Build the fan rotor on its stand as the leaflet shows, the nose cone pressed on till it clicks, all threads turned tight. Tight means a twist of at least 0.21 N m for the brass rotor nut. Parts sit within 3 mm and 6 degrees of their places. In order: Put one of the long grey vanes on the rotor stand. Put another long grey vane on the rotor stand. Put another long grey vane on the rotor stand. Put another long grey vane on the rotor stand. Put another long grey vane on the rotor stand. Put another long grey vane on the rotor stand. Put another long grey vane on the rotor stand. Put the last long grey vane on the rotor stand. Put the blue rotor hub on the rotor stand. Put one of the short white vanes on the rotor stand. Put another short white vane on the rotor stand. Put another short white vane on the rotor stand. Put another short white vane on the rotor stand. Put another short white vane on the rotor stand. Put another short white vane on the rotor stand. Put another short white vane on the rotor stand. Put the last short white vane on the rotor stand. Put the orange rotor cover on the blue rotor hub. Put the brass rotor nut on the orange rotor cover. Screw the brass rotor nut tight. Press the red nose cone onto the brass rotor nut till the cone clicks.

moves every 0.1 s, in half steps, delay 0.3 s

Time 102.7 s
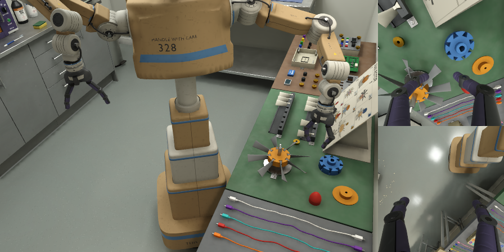C539 R396660485500600500599500511126t500426646i500574647e364567525 L620727485493598481578494438049t500533646i500468646e622631546

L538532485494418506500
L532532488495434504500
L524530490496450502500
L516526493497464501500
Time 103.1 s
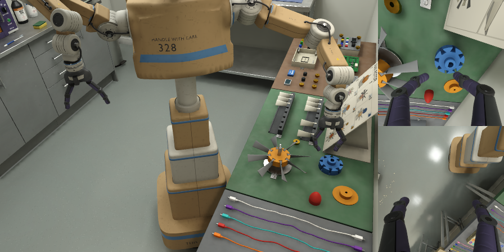C539 R396660485500600500599500511126t500426646i500574647e364567525 L629732482500597476600498494049t500533646i500468646e620635545

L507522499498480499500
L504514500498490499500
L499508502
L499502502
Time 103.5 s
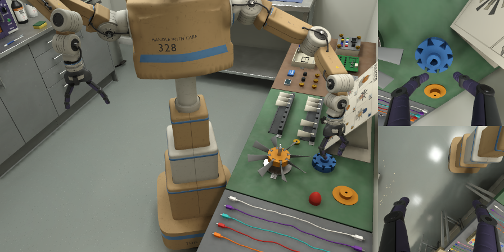C539 R396660485500600500599500511126t500426646i500574647e364567525 L634739479507597476596501528049t500533646i500467646e617641542

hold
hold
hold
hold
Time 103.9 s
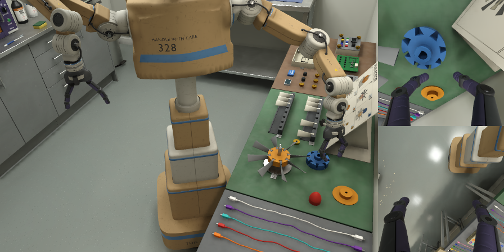C539 R396660485500600500599500511126t500426646i500574647e364567525 L634741479508597475595500531049t500533646i500467646e616643541

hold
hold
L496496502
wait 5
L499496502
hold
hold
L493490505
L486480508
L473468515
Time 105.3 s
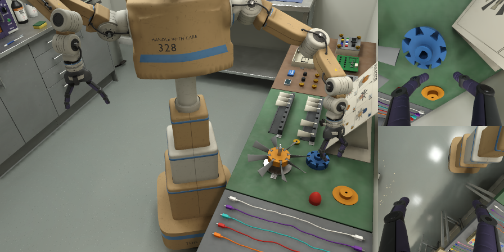C539 R396660485500600500599500511126t500426646i500574647e364567525 L634741479508597475595500530049t500533646i500467646e616642541

L456460521e522470526
L437458531
L421460538
L411470544
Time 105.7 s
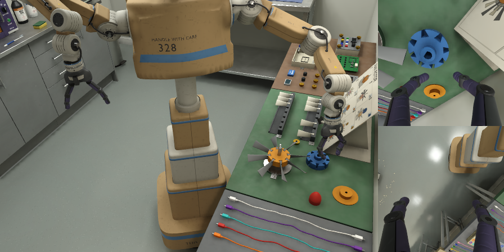C539 R396660485500600500599500511126t500426646i500574647e364567525 L630736481508597475595500531049t500533646i500467646e620638546

L412482542
L421496538
L434504532
L453508522
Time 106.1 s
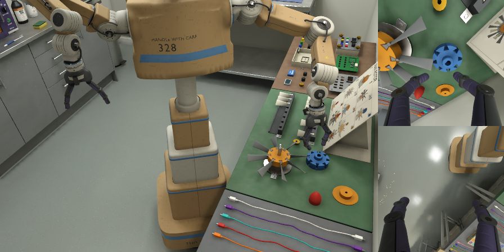C539 R396660485500600500599500511126t500426646i500574647e364567525 L613729489508596475595500531049t500533646i500467646e623634552

L472506514
L488502509
hold
hold
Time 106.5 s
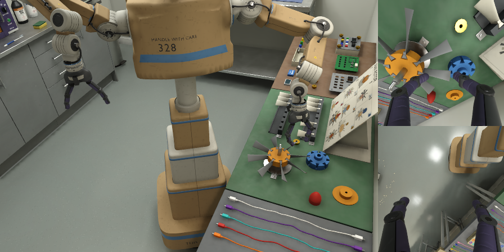C539 R396660485500600500599500511126t500426646i500574647e364567525 L601730494508596475595500531049t500533646i500467646e622636553

hold
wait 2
L500498500
hold
hold
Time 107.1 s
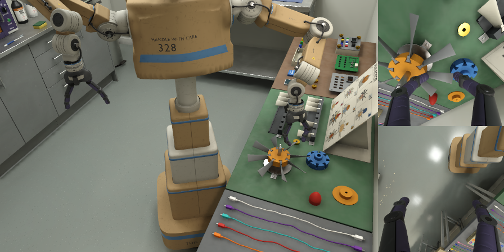C539 R396660485500600500599500511126t500426646i500574647e364567525 L600731495508597475595500530049t500533646i500467646e622636553

hold
B503501504
B510504516
B519509532
B528513547
B535516558
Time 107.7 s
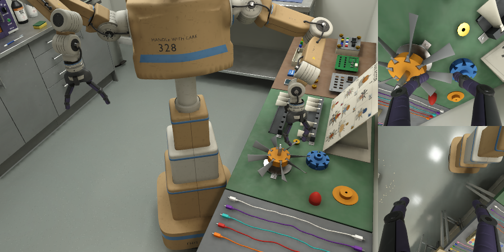C539 R397660484500600500599500512126t500426646i500574647e364567524 L601731495508597475595500531049t500533646i500467646e622637553

B538518563
B537518563
B533516557
B528513547
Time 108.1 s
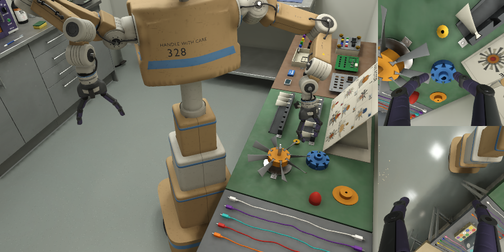C539 R418660459500600500596500527126t500426646i500574647e378567498 L618731501512597477589500545049t500533646i500467646e629637560

B519509531
B509504515
hold
hold
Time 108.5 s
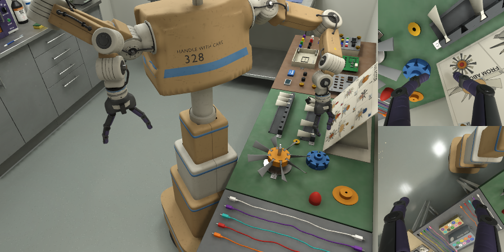C539 R445660437500600500591500542126t500426646i500574647e401567465 L635731512515597479581501559049t500533646i500467646e637636574

hold
hold
hold
hold
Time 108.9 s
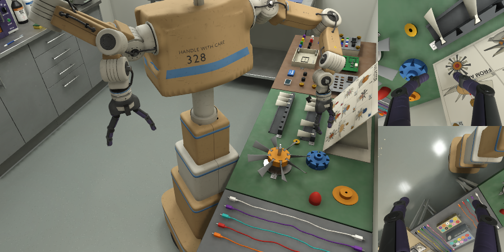C539 R445660437500600500590500543126t500426646i500574647e402568465 L635731512515597479580500560049t500533646i500467646e637636574

hold
hold
hold
L495498493502496501500
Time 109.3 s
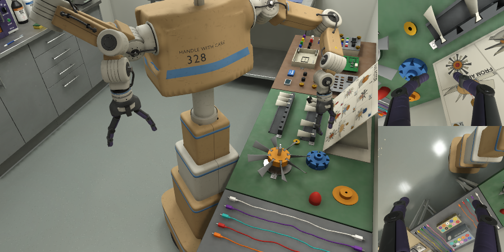C539 R446660437500600500590500543126t500426646i500574647e402567464 L635731512515597479580500560049t500533646i500467646e637637574

L490500481505488503500
L481504464508478507500
L474506449510468510500
L466512435514460515500
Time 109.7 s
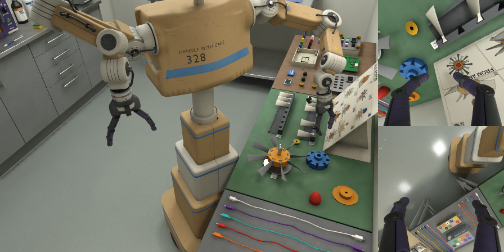C539 R445660437500600500590500543126t500426646i500574647e402567464 L635731511515597480579500561049t500533646i500467646e637637573

L462516428516456516500
L466520435514460515500
L471520445508466514500
L478520462506474510500
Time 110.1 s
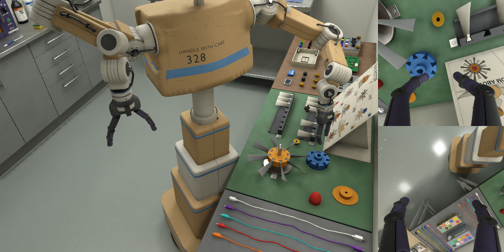C539 R445660437500600500590500543126t500426646i500574647e402567464 L628734497508600494557501582049t500533646i500467646e632646550

L487520479503486506500
L494514490501494503500
L500508500
hold
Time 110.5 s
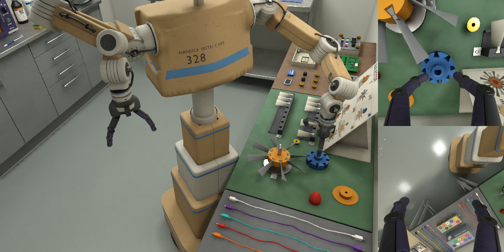C539 R445660437500600500590500543126t500426646i500574647e402567464 L623740488500600500540500592049t500533646i500467646e625650536

hold
L499498502
hold
hold
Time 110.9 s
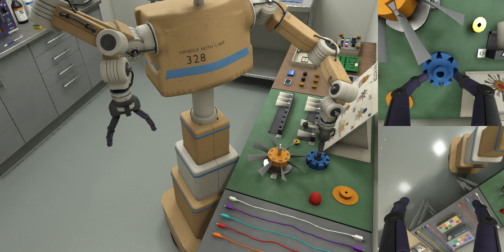C539 R445660437500600500590500543126t500426646i500574647e402567464 L623741487500600500540500592049t500533646i500467646e625650536

hold
hold
L500496504
hold
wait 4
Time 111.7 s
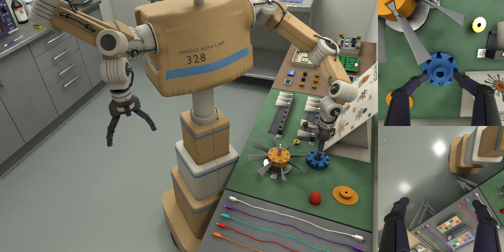C539 R445660437500600500590500543126t500426646i500574647e402567464 L623741487500600500540500592049t500533646i500467646e625650536

hold
L499502502
L500506500
L500512500
L500516500
L498516499
L499512502t500495500i500505500
hold
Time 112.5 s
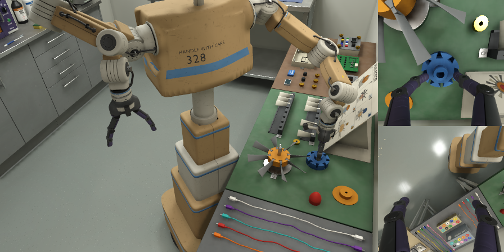C539 R445660437500600500590500543126t500426646i500574647e402567464 L623743487500600500540500592049t500533646i500467646e624651535

hold
Lt500495500i500505500
Li500504500
Lt500496500i500504500
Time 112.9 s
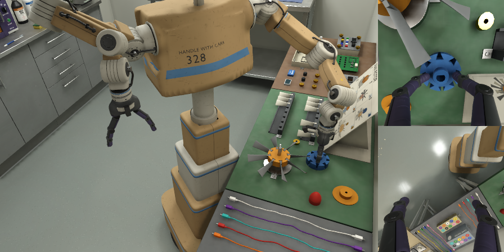C539 R445660437500600500590500543126t500426646i500574647e402567464 L623746487500600500540500592043t500530646i500470646e623652535

Lt500496500i500504500
Lt500496500i500504500
Lt500496500i500504500
Lt500497499i500504499
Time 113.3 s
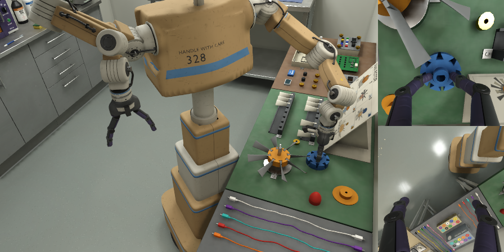C539 R445660437500600500590500543126t500426646i500574647e402567464 L623746487500600500540500592033t500525646i500475646e623652535

Lt500489496i500516494
Lt500482492i500527488
Lt500479491i500531486
L502492501
L505484503
L511468501
L515452502
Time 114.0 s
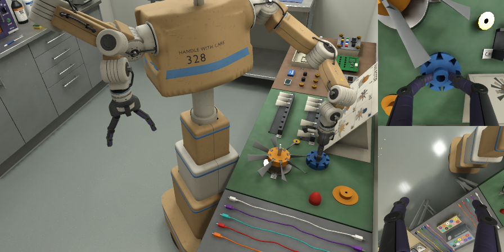C539 R445660437500600500590500543126t500426646i500574647e402567464 L623746487500600500540500592025t500521645i500479646e623652535

L517432503
L512420502e528452504
L498410503500502500500e531436497
L479410504e526434494
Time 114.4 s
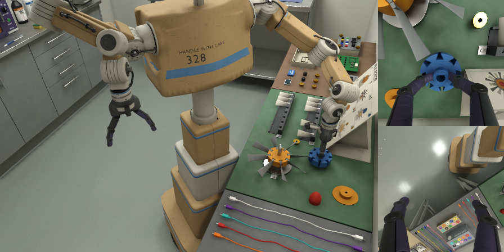C539 R445660437500600500590500543126t500426646i500574647e402567464 L626740487500600500540500592025t500521645i500479646e625649536

L454416504500502500500e517442487
L431430504e507446476
L407448502502502501500e494454462
L393460499502504501500e482456446
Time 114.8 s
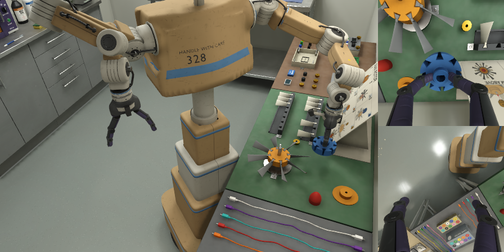C539 R445660437500600500590500543126t500426646i500574647e402567464 L625722487500600499541501591025t500521645i500479646e632637537

L390474495e470460435
L394486493502502501500e460464429
L410496493e459468438
L429504492501502503500e461476448
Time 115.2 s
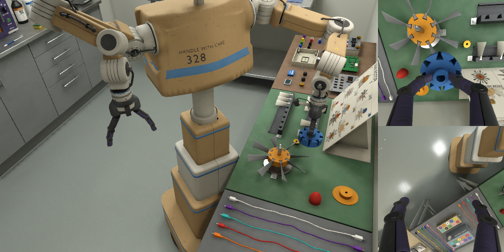C539 R445660437500600500590500543126t500426646i500574647e402567464 L604710486501600499543500591025t500521645i500479646e630625527

L453508494e467486461
L471510498499502502500e477498476
L487508499e490498490
L496506502e494498494
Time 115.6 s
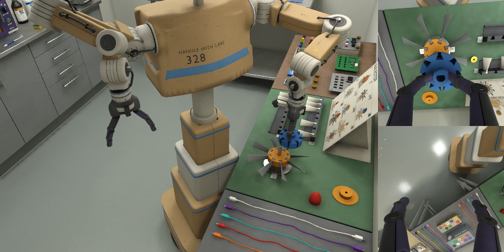C539 R445660437500600500590500543126t500426646i500574647e402567464 L586711484500600500544500590025t500521645i500479646e622620515

L501502503500500500500e496496495
hold
hold
hold
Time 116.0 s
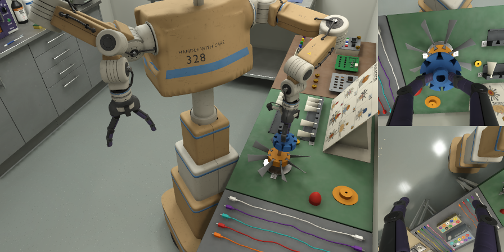C539 R445660437500600500590500543126t500426646i500574647e402567464 L584713483500600500544500590025t500521645i500479646e620620514

hold
hold
hold
L502496504
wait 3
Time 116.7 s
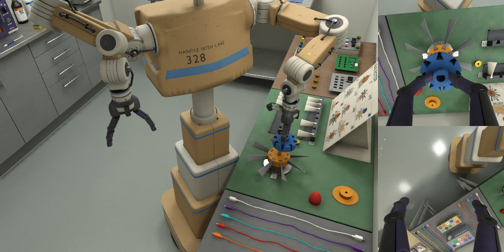C539 R445660437500600500590500543126t500426646i500574647e402567464 L584713484500600500544500590025t500521645i500479646e620619514

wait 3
L498498503
L493498505
L490498506
L490498506
L492500507500498500500
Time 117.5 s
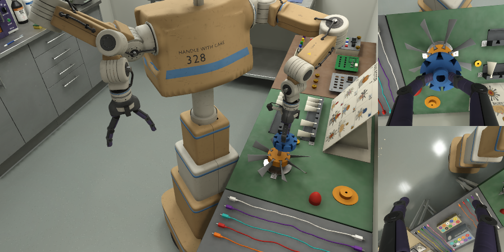C539 R445660437500600500590500543126t500426646i500574647e402567464 L583713484500600500544500590025t500521645i500479646e620619513

L491500508
L492500507
L495500504
L498502503
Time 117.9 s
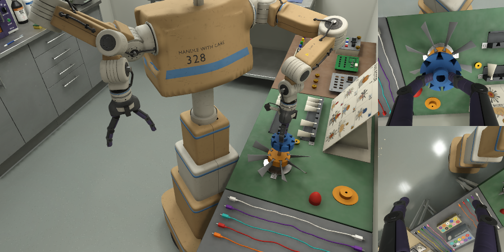C539 R445660437500600500590500543126t500426646i500574647e402567464 L582713484500600500543500590025t500521645i500479646e619620513

L501506503
L501508503
L501508503
L501508503
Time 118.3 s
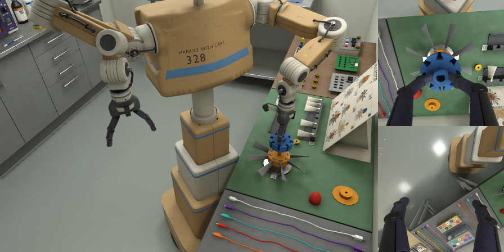C539 R445660437500600500590500543126t500426646i500574647e402567464 L580714485500600500543500590025t500521645i500479646e619621512

L501508503
L501508503
L501508503
L501508503
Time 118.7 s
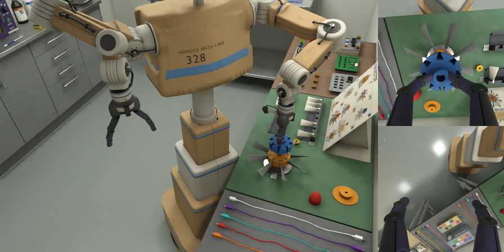C539 R445660437500600500590500543126t500426646i500574647e402567464 L580717485500600500543500590025t500521645i500479646e618623512

L501508503
L501508503
L501508503
L501508503
